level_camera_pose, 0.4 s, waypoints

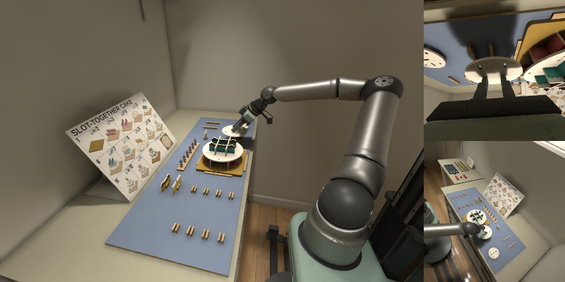R 98 426 854, -63 76 17, -26 0 -97, 28. Base. Camera 518, -2 50 86, 100 3 0
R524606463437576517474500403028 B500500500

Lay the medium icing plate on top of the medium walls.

R516594444438577516475500403022
